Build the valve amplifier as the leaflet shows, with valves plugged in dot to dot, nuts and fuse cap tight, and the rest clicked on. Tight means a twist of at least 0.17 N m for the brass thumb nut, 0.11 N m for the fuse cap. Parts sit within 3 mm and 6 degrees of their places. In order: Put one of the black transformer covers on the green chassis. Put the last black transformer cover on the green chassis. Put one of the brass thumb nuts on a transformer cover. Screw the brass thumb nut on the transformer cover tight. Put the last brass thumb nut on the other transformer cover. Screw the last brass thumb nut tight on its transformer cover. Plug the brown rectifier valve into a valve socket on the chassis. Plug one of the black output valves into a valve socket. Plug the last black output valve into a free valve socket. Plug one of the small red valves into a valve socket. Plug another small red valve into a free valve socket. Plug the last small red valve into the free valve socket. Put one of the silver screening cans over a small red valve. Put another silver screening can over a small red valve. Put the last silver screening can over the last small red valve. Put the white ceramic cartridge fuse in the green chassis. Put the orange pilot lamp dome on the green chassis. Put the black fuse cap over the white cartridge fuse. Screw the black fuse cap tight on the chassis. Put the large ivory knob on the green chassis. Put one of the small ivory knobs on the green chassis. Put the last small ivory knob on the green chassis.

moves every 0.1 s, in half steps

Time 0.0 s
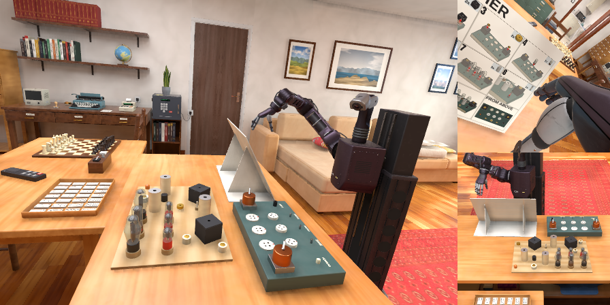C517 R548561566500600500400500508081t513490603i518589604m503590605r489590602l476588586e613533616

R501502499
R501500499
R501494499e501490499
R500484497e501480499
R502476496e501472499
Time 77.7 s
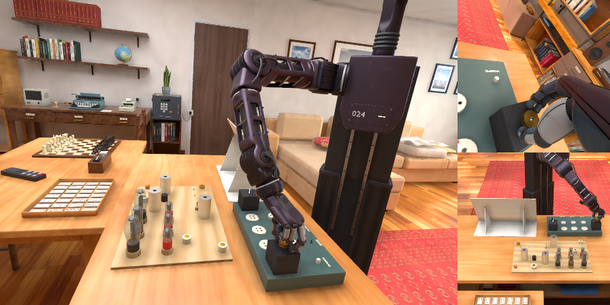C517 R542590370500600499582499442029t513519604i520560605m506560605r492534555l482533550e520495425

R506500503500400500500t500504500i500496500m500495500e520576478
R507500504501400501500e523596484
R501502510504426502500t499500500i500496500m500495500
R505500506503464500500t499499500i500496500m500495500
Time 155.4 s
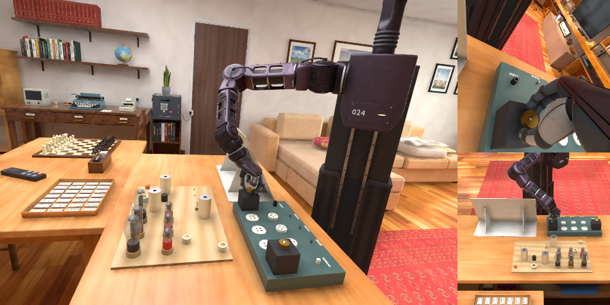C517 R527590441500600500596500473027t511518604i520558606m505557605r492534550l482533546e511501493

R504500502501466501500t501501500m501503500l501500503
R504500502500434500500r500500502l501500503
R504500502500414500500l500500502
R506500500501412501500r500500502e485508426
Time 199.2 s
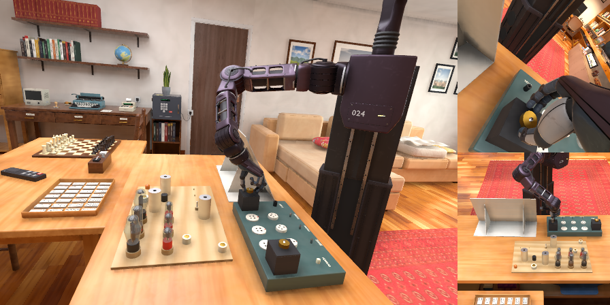C517 R527590441500600500600500510029t512518604i520560605m505560605r492533554l482532549e509502486

R503500500500410500500
R504500502500410500500r500500501
R504500502501410501500e495504433
R504500502501410501500
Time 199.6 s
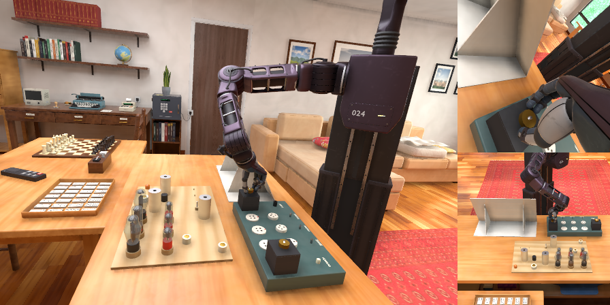C517 R527590441500600499575500567029t512518604i520560605m505560605r492533555l482532549e507503473

R504500502501412501500
R504502502501410501500t500504500i500496500m500495500e501502449
R504502502500412500500e502488446
R504500502500418500500t500504500i500496500m500495500e503482448
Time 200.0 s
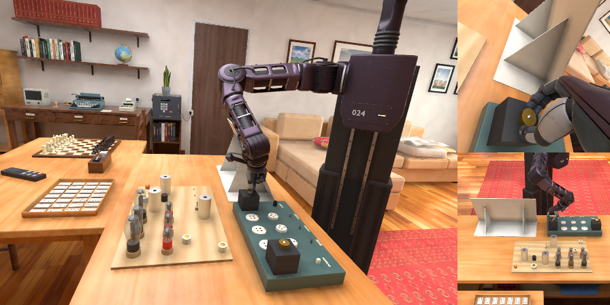C517 R527590441501600499514501599023t513521604i520556605m505556605r492533555l482532549e507503462

R504500502500446503500t500504500i500496500m500495500
R504500502t500504500i500496500m500495500
R504500502500498500500t500499500i499500500m500495500
R504500502500506500500t500501500i499499500m500499500
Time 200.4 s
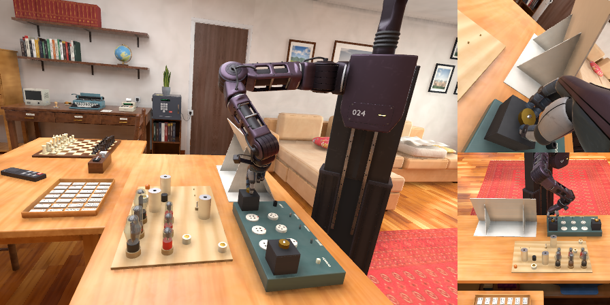C517 R527590441500600500498500600020t513522605i520555606m505552606r492533555l482532549e507501458

R503502500500534500500t501510497i499495498m500497498r500501499l500501500
R503502500500566500500t501519494i499491497m499493496r500500498l501501498
R504502502500586500500t502517495i499492498r500500497
R506500503500588500500i499492498l501500498
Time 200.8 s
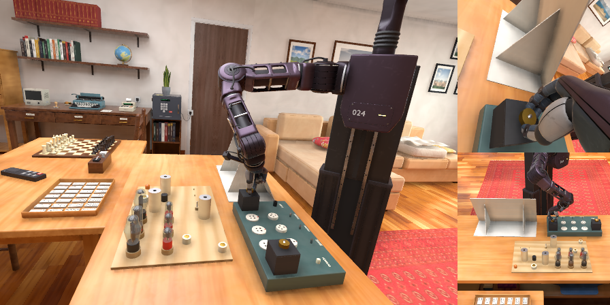C517 R527590440500600500541500591016t511524604i520554605m505551605r492534553l483533548e507502463

R504500504500588500500t504517495i499491498m500493497r500500498l500500498e499502545
R504500504500588500500t504520494i499490497m500492497r500500498l500500498
R504500504500588500500t505522492m500492496r500500498l500500498
R507500504500588500500r500500498
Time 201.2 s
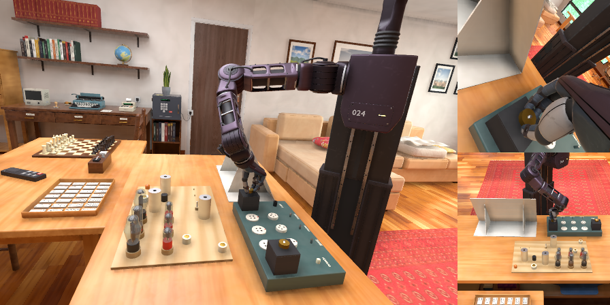C517 R527590440500600500581500558015t511524604i520553605m505551605r492533551l482533546e507502474

R505500506500590500500r500500498l500501498
R505500506500588500500r500501498
R507500507500588500500
R508500506500582500500t505517495i498492498m500494498
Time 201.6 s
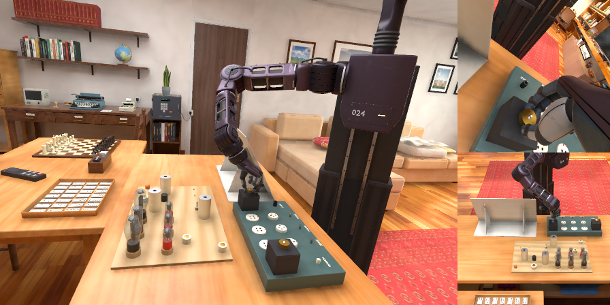C517 R526590440500600500600500493015t510524604i520553605m505551604r492534548l482534544e509502487

R508500506500558500500t502506498i499498499m500498499
R508500506500530500500t500499500i500501500m500501500r500499501
Rt501497500i501504500m500503500
Rt502496500i501506500m500505500
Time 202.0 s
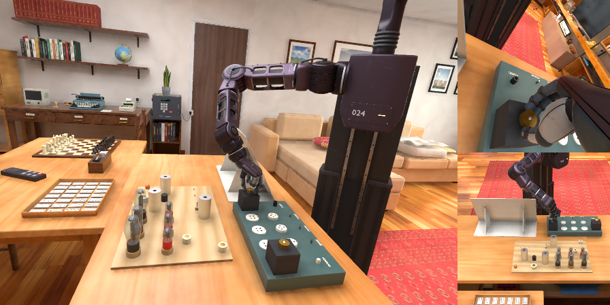C517 R526590440500600500596500473020t509521604i520554605m505553605r492533549l482534544e511501493

Rt503496500i500505500m500507500r500500502l500500502
Rt504497500r500501504l500499503
Rt502500500r500500504l500499502
R506500500501482501500r499500503l501498503
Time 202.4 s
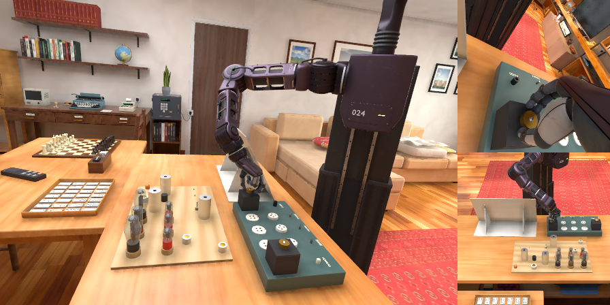C517 R527590441500600500596500474029t513518604i520559605m505560605r492533553l482533546e511501493

R506500500501448501500
R506500500500422500500r500500502l500500501
R504500502500412500500l500500501e484510425
R504500502501410501500
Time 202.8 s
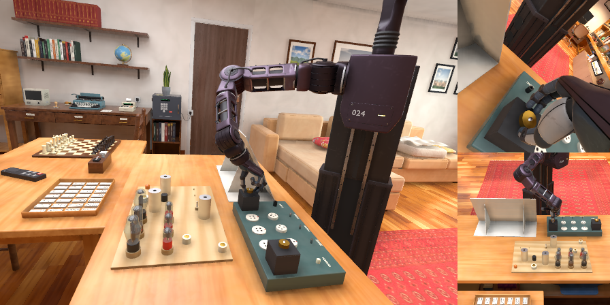C517 R527590440500600499597500526029t513518604i520559605m505560605r492533555l482532549e508502484

R503500503501410501500l500500501
R504500502501410501500
R504500502501410501500e496504435
R504500502501410501500l500501501
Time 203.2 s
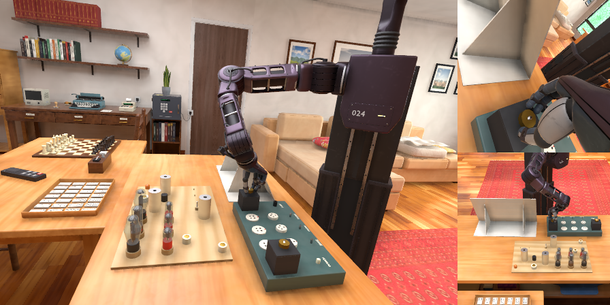C517 R527590441500600499563501577029t513518604i520559605m505560605r492533555l482532549e507503472

R504500502501412501500
R504502502500412500500t500504500i500495500m500496500e501496449
R504502502500412500500e503488445
R503500500501428501500t500504500i500495500m500496500
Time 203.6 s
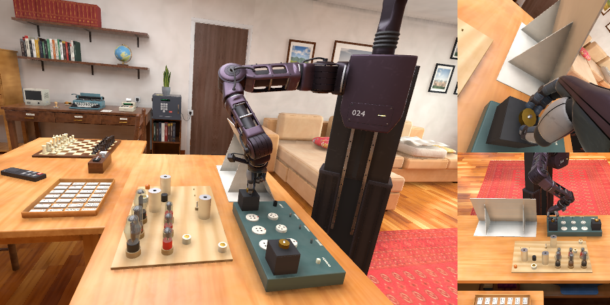C517 R527590441501600499507501600022t513521604i520555605m505556605r492533555l482533550e507502461

R504500502501462501500t500504500i500495500m500496500
Ri499500500m500496500e500496494
Rt500499500m500496500
R503502500500520500500m500496500
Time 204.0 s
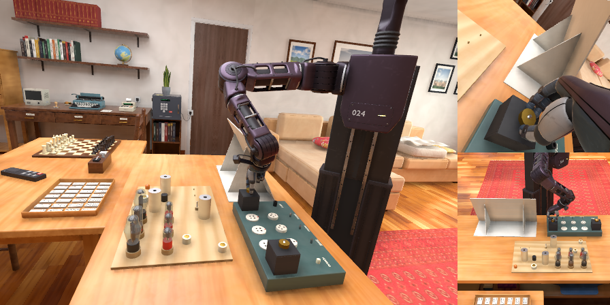C517 R527590441500600500498500600020t513521605i520555606m505552605r492533555l482533550e507501458

R504502502500552500500m500496500
R504500502499576501500t500505499i500497499m500499499
R504500502499586501500t501510498i500495499m500497498r500501498l500500498
R504500502500588500500t502515496i499493498m500495497r500500497e497498541
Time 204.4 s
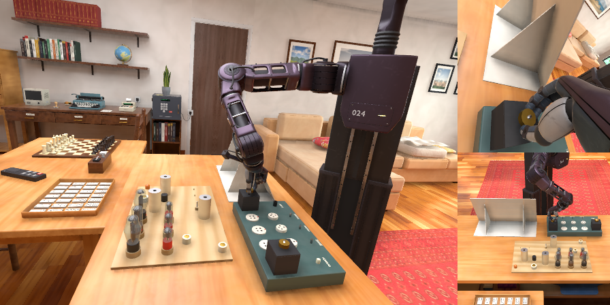C517 R527590440500600499548501588018t511522604i520554605m505551605r492534554l482533549e507502465

R503500503500590500500t503517495i499493498m500493497l501500498
R503500503500588500500t504519494i499492498m500492497r500500498l501501498
R504500504500588500500t505521493i499491497m500491496r500500498
R504500504500588500500t505521493i499490497r500500498l500500498
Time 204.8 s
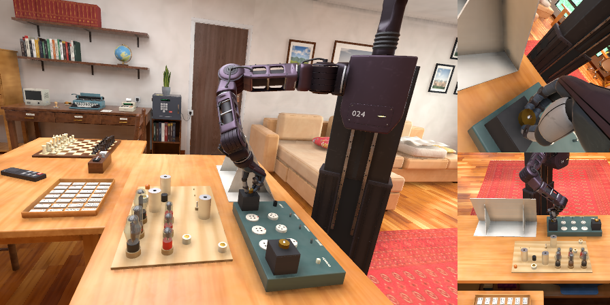C517 R527590440500600500589501545016t511523604i520553605m506551605r492534551l483534547e507502475

R505500506500590500500r500500498l500500498
R505500506500588500500m499491496r500500498
R507500507500588500500t506522492r500500498l500500498
R507500507500572500500t504511497i499496499m500495498r500500499l500500499
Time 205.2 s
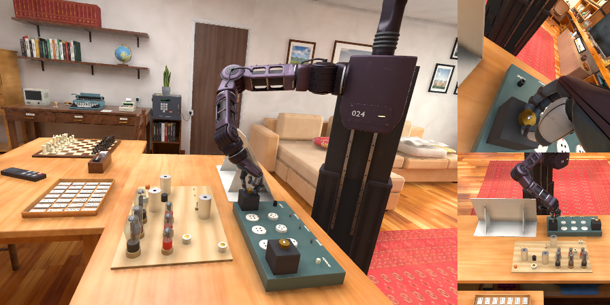C517 R526590440499600500599501486016t510523604i520552605m505550605r492534549l482534544e509502489

R507500507500544500500t501500500i500501500m501500500r500500501l500500501
R508500506501518499500t500498500i500502500m501502500
Rt501496500i500504500m500504500
Rt502496500i500505500m500508500r500500502l500500501
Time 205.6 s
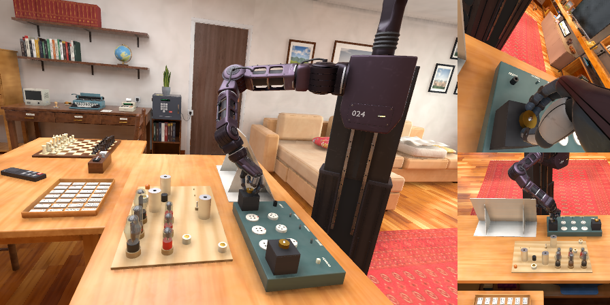C517 R527590440500600500596500473022t509520604i520555605m506553605r492533550l482534546e511501493

R506500503t504497500i500505500r500500503l500499502
Rt503499500l500499503
Rt502501500m499501500r499501503l500499503
Rr500500502
R504500502r500500502
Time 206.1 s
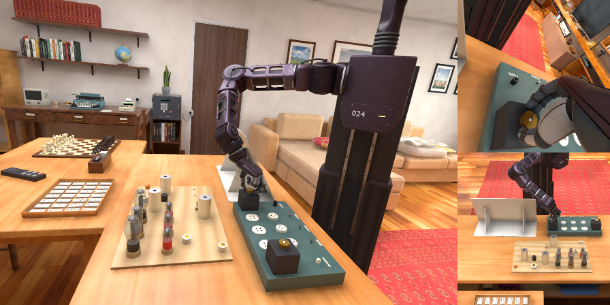C517 R527590440500600500596500473029t513518604i520559605m505560605r492534555l482532549e511501493

hold
R504500502
hold
R504500502
hold
R504500502501494501500t500499500i500501500m500501500
R503500503500464503500
R501500504499430501500
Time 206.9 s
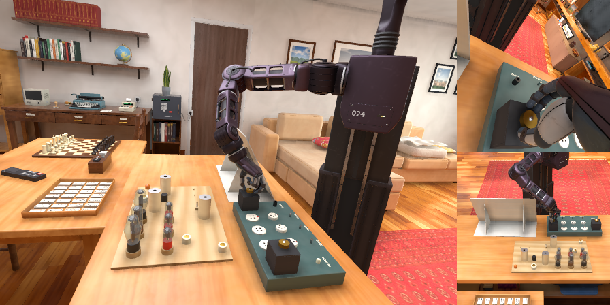C517 R527590441499600500598501481030t513518604i520560605m505561605r492534555l482532549e510501491

R503502503500408500500
R504502502501404501500t500504500i500496500m500495500e485508420
R506500500501404501500
R504500502501410501500t500504500i500496500m500495500
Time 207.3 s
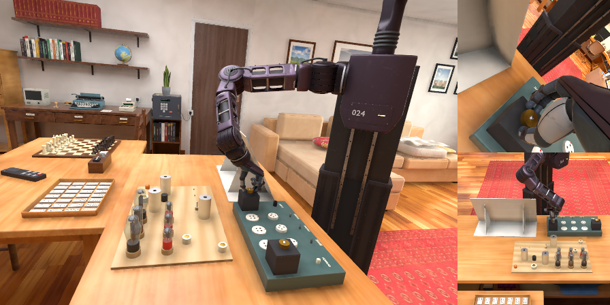C517 R526590441499600499590501544025t513520604i520557605m505557605r492534555l482532549e508503479

R504500502501442501500t500504500i500496500m500495500
R504500502501476501500t500499500i500496500m500495500
Ri500496500m500495500
R506500503500500500500t500502500i499500500m500499499
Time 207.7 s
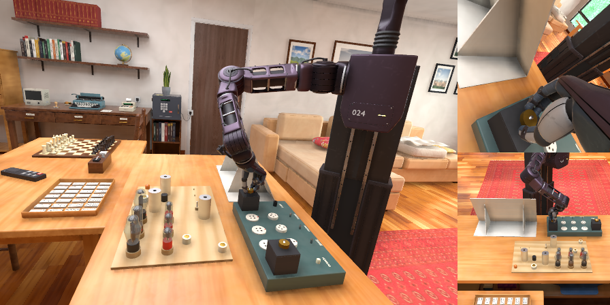C517 R526590441499600499575501566021t513520604i520554605m505553606r492534555l482532549e507503474

Rt501515497i499495498m500494497r500500499
R503502500500504500500t502527491i498489496m500489494r500500497l501501498
R504502502500520500500t503533485i498485494m499484492e499494499
R506500503500538500500t504531486r500500497
